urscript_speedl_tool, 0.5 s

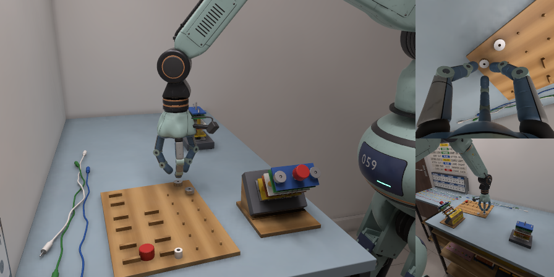R -73 351 818, 0 100 -1, -74 0 -67, 24, tips 0 -22 146, 16 9 146, -17 10 146. Base. Camera 405, 0 32 95, 100 0 0

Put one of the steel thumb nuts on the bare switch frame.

speedl(in_tool([0.000, -0.003, 0.024, 0.00, 0.00, 0.00]), a=5)
rq_move(204)
set_thumb([0.000, 0.000, 0.000])
set_index([0.000, 0.000, 0.000])
set_middle([0.000, 0.000, 0.000])
set_base([0.000, 0.000, 0.000])
